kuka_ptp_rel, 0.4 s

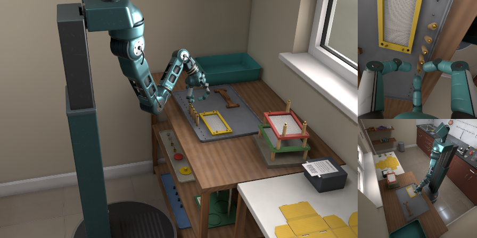R joints -41 17 113 -33 -103 -141, 416 218 91, 0 -1 -100, -97 24 0, 28, tips 0 -22 136, 19 11 136, -19 11 136. Torso joints 618. Base. Camera -92 -1473 1056, 21 83 -52, 97 -24 0

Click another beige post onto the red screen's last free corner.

PTP_REL {A1 -4.37, A2 -0.79, A3 -4.01, A4 -1.46, A5 2.81, A6 4.87}
GRIP(27.9)
